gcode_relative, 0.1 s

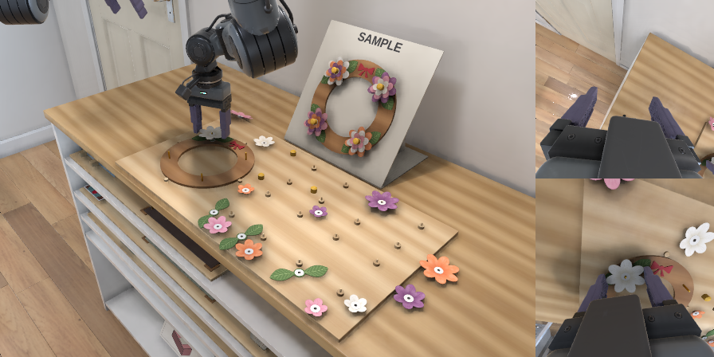R 292 -55 44, -1 0 -100, 14 -99 0, 66. L 508 380 222, 45 0 -89, 0 -100 0, 94. Base. Camera -539 -684 612, 72 40 -57, 49 -87 0

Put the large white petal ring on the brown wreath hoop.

T1 G91 G1 X0.2 Y0.0 Z-2.6 A0.0 B0.0 C0.0 S63.2
